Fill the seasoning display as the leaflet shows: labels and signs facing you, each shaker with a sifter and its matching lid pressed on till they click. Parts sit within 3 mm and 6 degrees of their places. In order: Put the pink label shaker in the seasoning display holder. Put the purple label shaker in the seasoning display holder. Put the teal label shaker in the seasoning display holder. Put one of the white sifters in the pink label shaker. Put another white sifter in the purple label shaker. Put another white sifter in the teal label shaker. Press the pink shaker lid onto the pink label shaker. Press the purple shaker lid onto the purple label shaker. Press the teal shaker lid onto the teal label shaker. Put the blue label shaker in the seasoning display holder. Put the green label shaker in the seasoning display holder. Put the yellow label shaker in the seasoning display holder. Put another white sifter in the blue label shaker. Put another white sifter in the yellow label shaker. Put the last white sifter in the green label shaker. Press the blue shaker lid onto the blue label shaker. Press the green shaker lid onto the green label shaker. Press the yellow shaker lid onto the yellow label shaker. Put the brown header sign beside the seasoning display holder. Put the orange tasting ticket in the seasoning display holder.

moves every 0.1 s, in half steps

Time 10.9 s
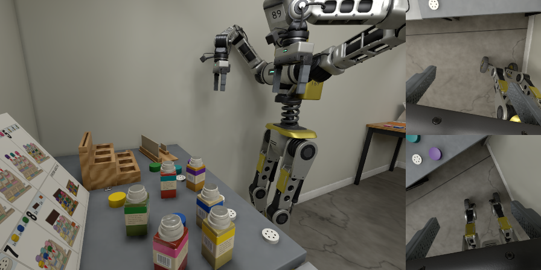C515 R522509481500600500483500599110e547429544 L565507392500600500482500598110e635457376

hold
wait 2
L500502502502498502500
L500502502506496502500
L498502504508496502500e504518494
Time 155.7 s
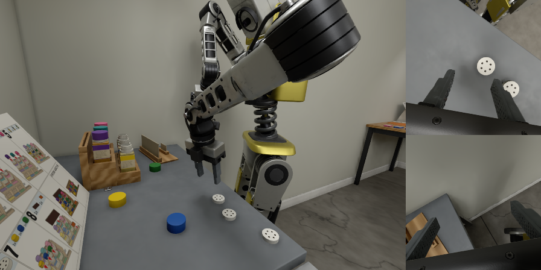C515 R504531485492576564599500513110e508426484 L510575378518596519572500430057e532490311

L551528479504522496500
L529516488502512498500
hold
hold
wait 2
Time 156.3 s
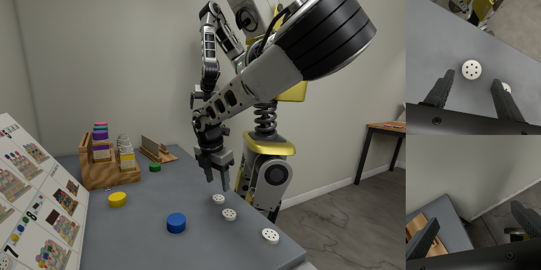C515 R504531485492576564599500513110e508426484 L515578376521596518566500425057e535489311

L502524506
L507548512
L509556513
L509548511e469524514
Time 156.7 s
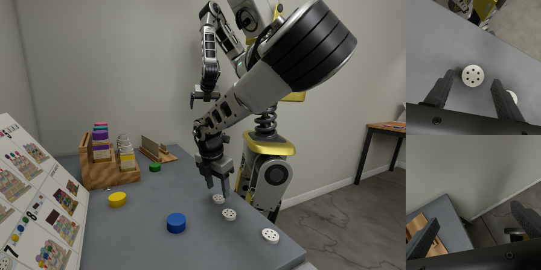C515 R504531485492576564599500513110e508426484 L516585377521596518566500425057e531494312

L508536508
L504522504
L504512502
hold
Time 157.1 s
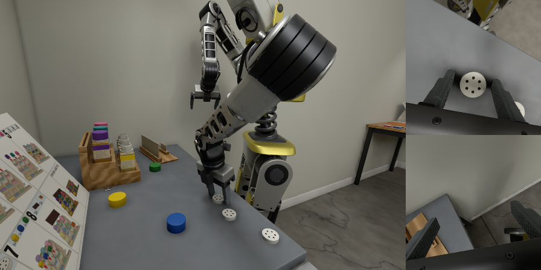C515 R504531485492576564599500513110e508426484 L517591379521596518566500425057e527496314

L500500500
L498498500500500500460
L498500500500500500460
L500500500500500500460
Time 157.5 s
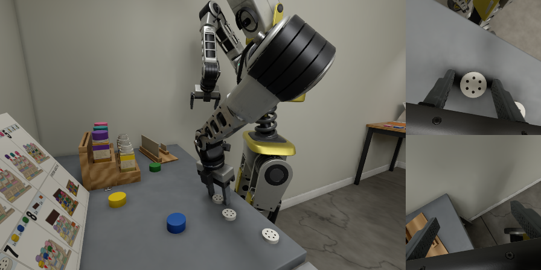C515 R504531485492576564599500513110e508426484 L517591379521596518566500425057e527496314

hold
hold
L500500500500500500460
L500500500500500500490
L500500500500500500490
L500500500500500500490
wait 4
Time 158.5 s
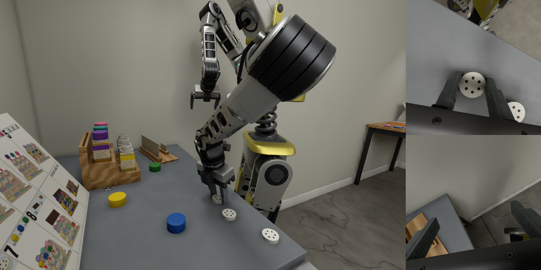C515 R504531485492576564599500513110e508426484 L517591379521596518566500425038e527496314

L496464502
L488432507
L463426518
L438440534
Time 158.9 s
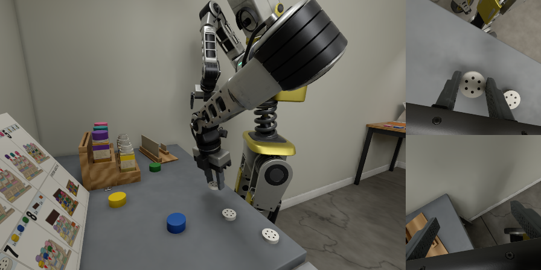C515 R504531485492576564599500513110e508426484 L512579381520596518566500425038e529493313

L420454543
L413466547
L409472548
L409474548
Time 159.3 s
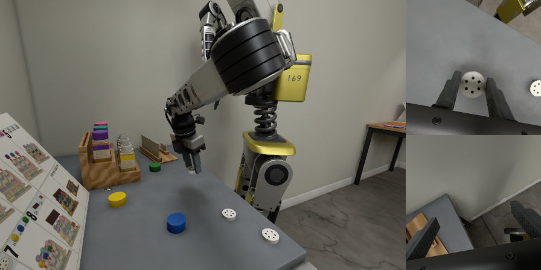C515 R504531485492576564599500513110e508426484 L494571391521596518566500425038e515496319

L409474548
L411472549e429500552
L411472549e431496556
L409474548e437496558
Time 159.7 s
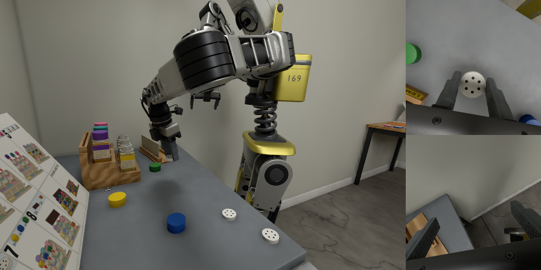C515 R504531485492576564599500513110e508426484 L477566400521596518566500425038e500496329

L409474548
L409472548
L411474547
L411474547
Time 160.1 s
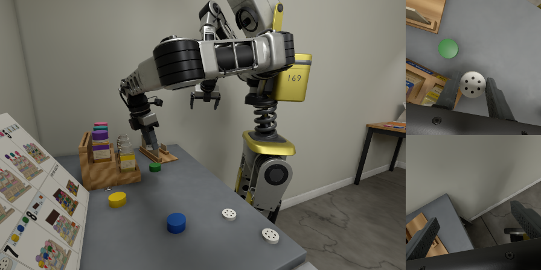C515 R504531485492576564599500513110e508426484 L455560412521596518566500425038e488496343

L411474547
L409472548
L409472548e460480595
L413476545
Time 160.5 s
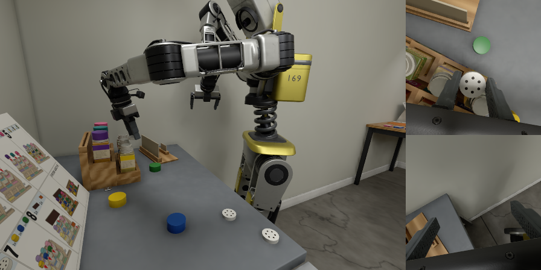C515 R504531485492576564599500513110e508426484 L438555421522596518566499425038e479494362

L426490539
L448506527
L471510514
hold
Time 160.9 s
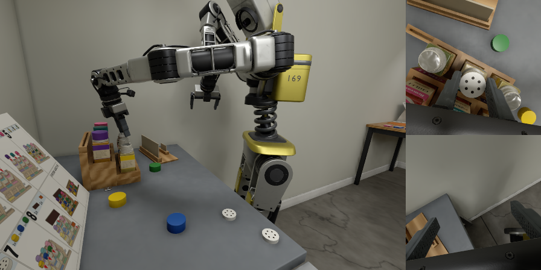C515 R504531485492576564599500513110e508426484 L427554427521596518566500425038e476493378

hold
hold
L500508496
L502516496
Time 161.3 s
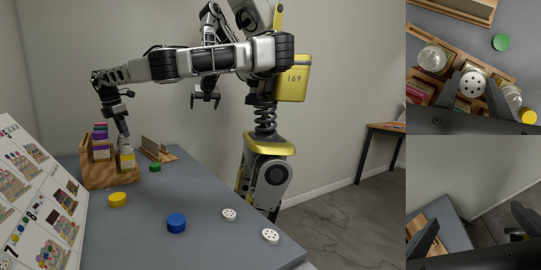C515 R504531485492576564599500513110e508426484 L427555427521596518566500425038e476493378

L502522496
L500522498
L500516500
hold
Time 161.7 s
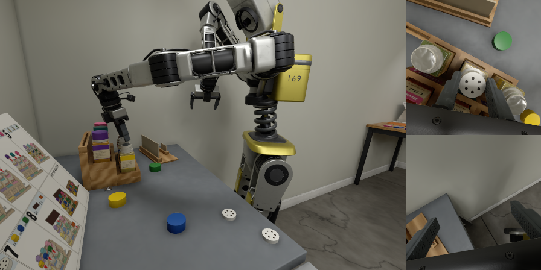C515 R504531485492576564599500513110e508426484 L427559426521596519566500425038e476495379

hold
L500514500
L500524500
L502528500
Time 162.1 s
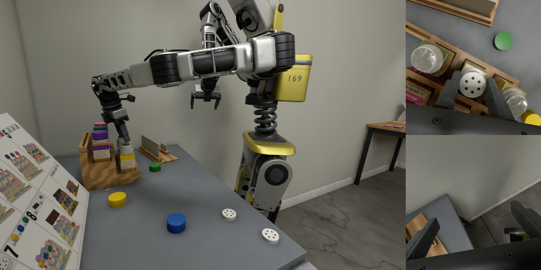C515 R504531485492576564599500513110e508426484 L427559426520596519566501425038e476496379

L502528500
L502524498
L502516498
L500502498
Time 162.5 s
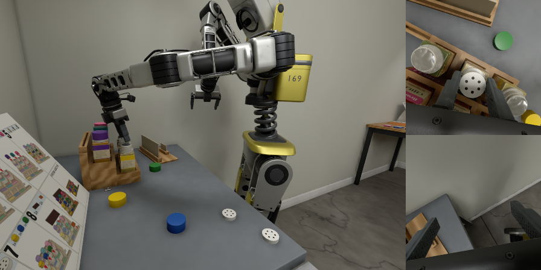C515 R504531485492576564599500513110e508426484 L427559426520596519566501425038e476496379

L500490498
L500486498
hold
hold
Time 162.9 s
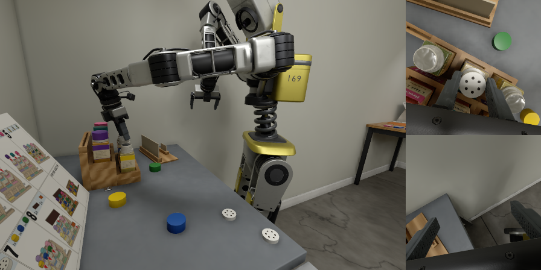C515 R504531485492576564599500513110e508426484 L427557426521596519566500425038e476495378

hold
L500506498
L500512500498500500513
L500510500
hold
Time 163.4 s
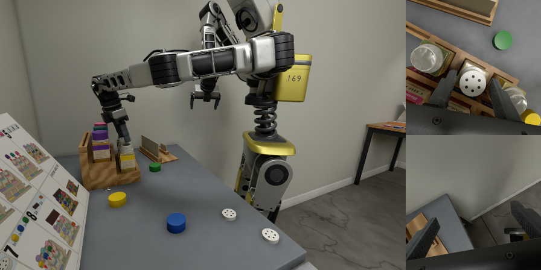C515 R504531485492576564599500513110e508426484 L427559426521596518566500425051e476496379

hold
hold
hold
L501470488
L508446473500500500506e499468454
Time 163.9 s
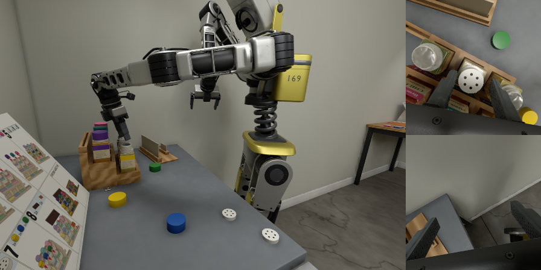C515 R504531485492576564599500513110e508426484 L427555425520596518566500425051e476495378

L533464456
L565502446
L583522441
L587524441
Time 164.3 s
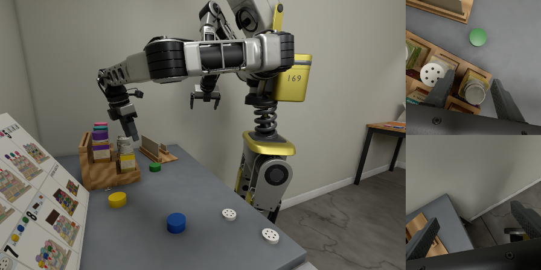C515 R504531485492576564599500513110e508426484 L440555414520596518566500425057e480493357

L588526439
L588526439e551502413
L586526439
L584526439
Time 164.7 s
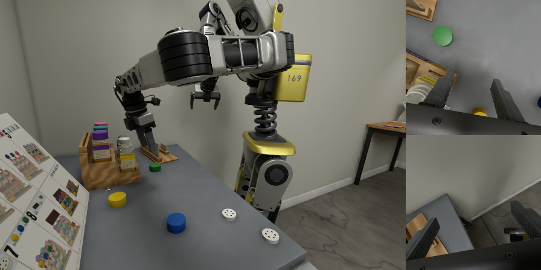C515 R504531485492576564599500513110e508426484 L456559402520596518566500425057e491494338

L586528439
L587526441
L587524441
L584524439
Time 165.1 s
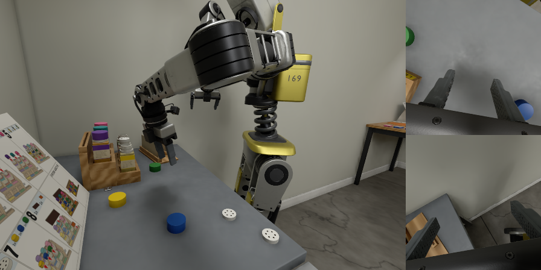C515 R504531485492576564599500513110e508426484 L477565388520596518566500425057e506494324

L584524439
L587524441
L585524441
L584526439
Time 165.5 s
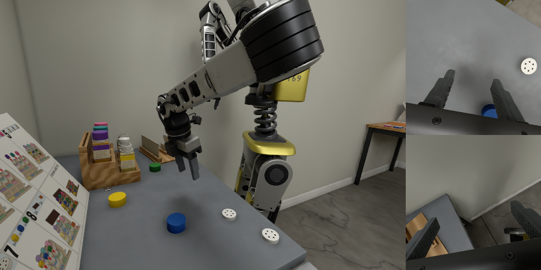C515 R504531485492576564599500513110e508426484 L493570377520596518566500425057e524491314

L584526439
L585524441
L573520449
L560516458
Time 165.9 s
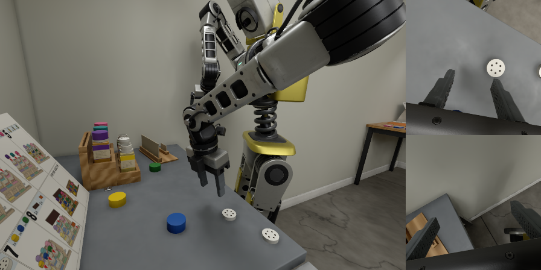C515 R504531485492576564599500513110e508426484 L510575364520596518566500425057e541485309

L544512467
L535510476
L529510480
L525508480
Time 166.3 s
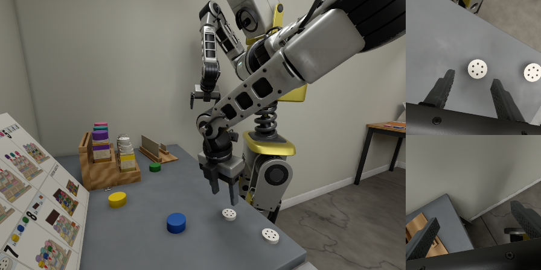C515 R504531485492576564599500513110e508426484 L519577358521596518566500425057e548480309

L517504487
hold
hold
hold
L504524506
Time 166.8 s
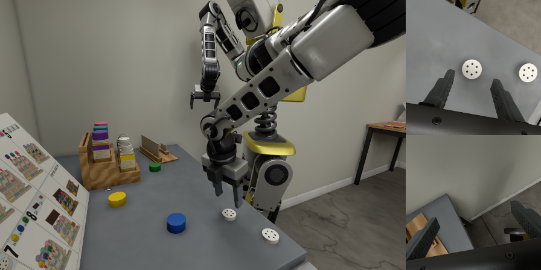C515 R504531485492576564599500513110e508426484 L520578357521596518566500425057e550479309

L509548511
L511554513
L509548511500502500500
L508536508
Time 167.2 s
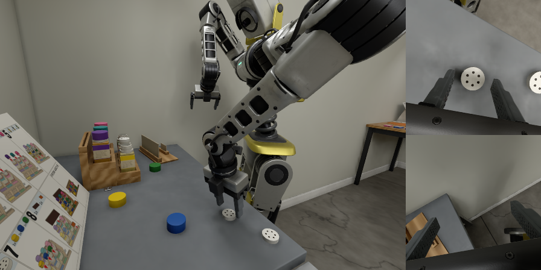C515 R504531485492576564599500513110e508426484 L522588360521596518566500425057e543485309

L504522506500500500500
L502510502
hold
hold
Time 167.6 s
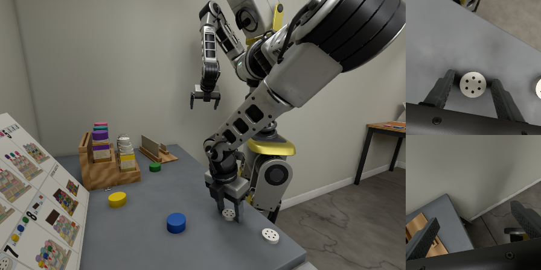C515 R504531485492576564599500513110e508426484 L523591360521596518566500425057e541486309

L500500500500500500460
L500500500500500500460
L500500500500500500461
hold
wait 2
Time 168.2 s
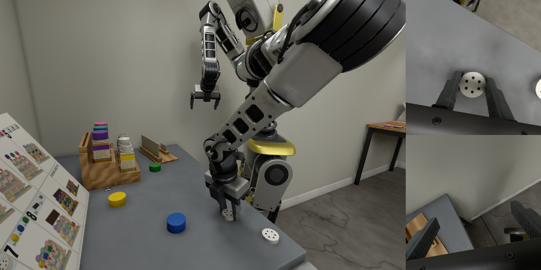C515 R504531485492576564599500513110e508426484 L523591360521596518566500425038e541486309

L486470507
L469444518
L442442534
L421456545
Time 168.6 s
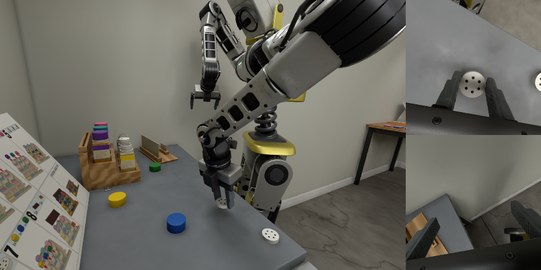C515 R504531485492576564599500513110e508426484 L517582364521596518566500425038e541485309

L407464552e429528514
L405466552
L405464552
L409466552
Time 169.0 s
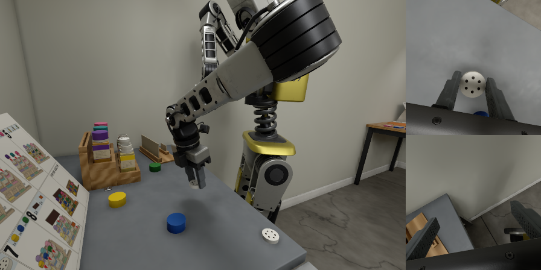C515 R504531485492576564599500513110e508426484 L499576373521596518566499425038e525491313

L407466552
L407464552
L407464552
L409464552e427498549
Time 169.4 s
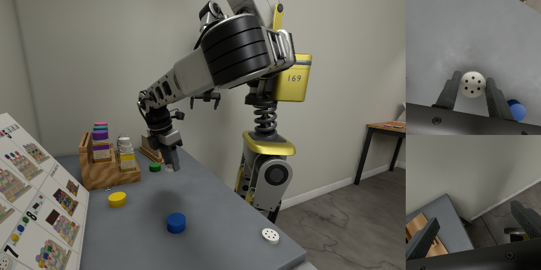C515 R504531485492576564599500513110e508426484 L477567385521596518566499425038e509494322

L409466552
L407464552
L407466552
L407464552
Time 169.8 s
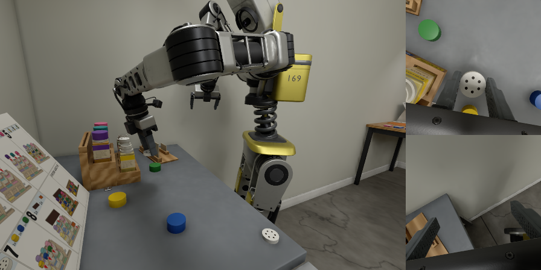C515 R504531485492576564599500513110e508426484 L457560397522596518566499425038e494493335

L407464552
L411468549
L426484541e458492573
L446500531e471492558
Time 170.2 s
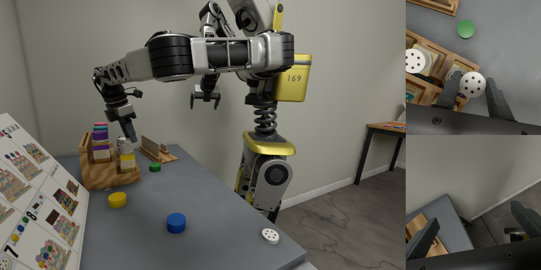C515 R504531485492576564599500513110e508426484 L441553406522596518566499424038e483492352

L469506516e486498533
hold
hold
hold
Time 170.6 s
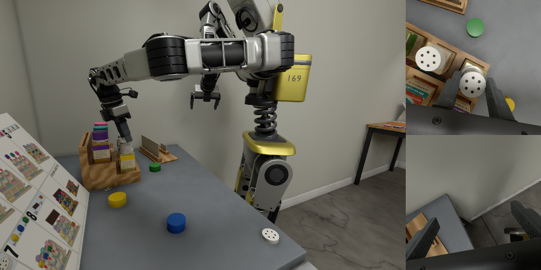C515 R504531485492576564599500513110e508426484 L435554409521596518566500425038e481492356

L500508500
L502516502
L502522500
L500522500
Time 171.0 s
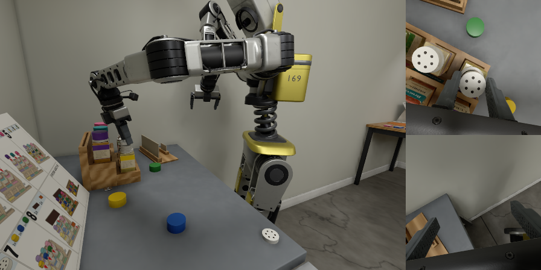C515 R504531485492576564599500513110e508426484 L435557409521596518566500425038e481493356

L500516500
hold
hold
hold
L500512500502500500500
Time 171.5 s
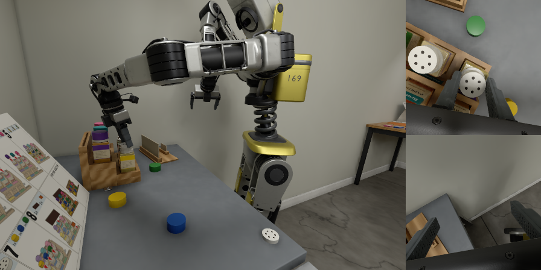C515 R504531485492576564599500513110e508426484 L435559409521596518566500425038e481494356

L500522500
L502526500
L502528500
L502522500
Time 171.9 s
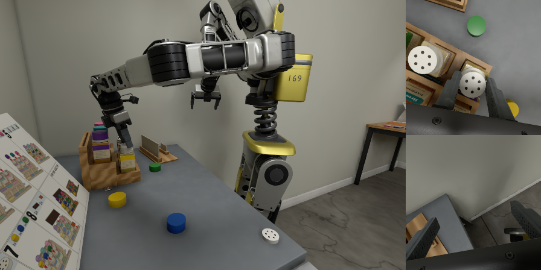C515 R504531485492576564599500513110e508426484 L435559409520596519566501425038e481495356

L502516500
L500502498
L500488498
L500484500
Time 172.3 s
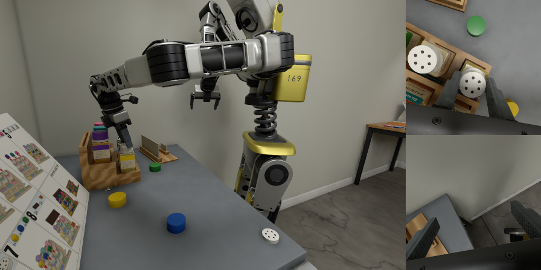C515 R504531485492576564599500513110e508426484 L435559409521596519566500425038e481495356

hold
hold
hold
L500506500
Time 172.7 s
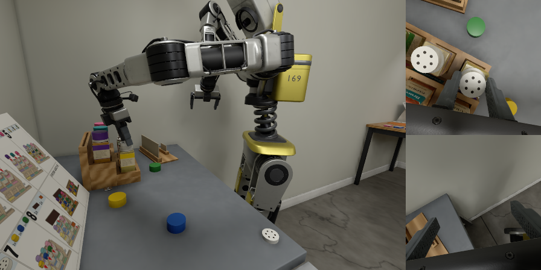C515 R504531485492576564599500513110e508426484 L435557409521596519566500425038e481494356

L500514500500500500513
hold
L500504500
hold
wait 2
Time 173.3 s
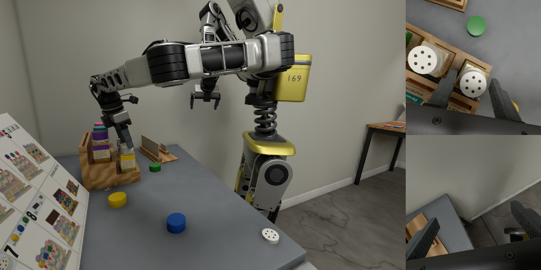C515 R504531485492576564599500513110e508426484 L435559409521596519566500425051e481495356

L503470488498498500500
L510446473498494502506
L540462458500488502500e530474430
L575502447498484500500
